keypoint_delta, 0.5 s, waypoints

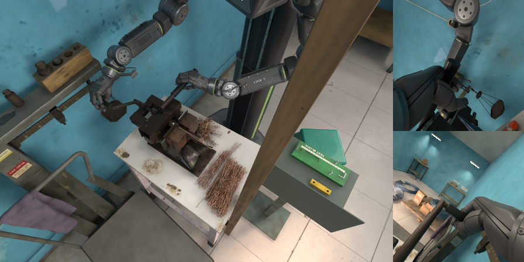R -354 703 505, -16 86 -48, -50 -49 -72, 0, tips 11 41 102, 19 39 104, 3 42 106, -10 38 101, -23 40 92. L -72 730 640, -79 61 10, 54 76 -37, 23, tips 13 -22 104, 17 -57 106, 3 -57 105, -11 -58 102, -23 -63 92. Base. Camera 925, -2 87 50, 100 2 0

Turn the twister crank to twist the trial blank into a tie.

R573453577475512547473516545t504516492i498488495m500494497r500500500l500499500 L501507498495495502501501498t499501501i501503499m500500500r500501500l500503499 B500500500
